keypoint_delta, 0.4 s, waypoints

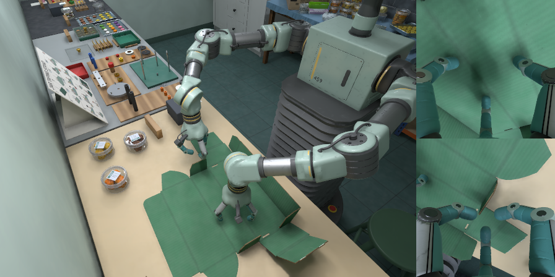R -50 706 611, 9 98 -15, -48 18 86, 30, tips 0 -23 132, 20 12 132, -20 12 132. L 77 789 422, 0 100 0, -88 1 -48, 94, tips 0 56 146, 46 -28 145, -48 -27 145. Base. Camera 805, -1 72 70, 100 2 0

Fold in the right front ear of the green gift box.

R541482554490502472495503552t500481513i517509513m483509513 L544477520498500499506498504t500501500i503499501m500499502 B500500500
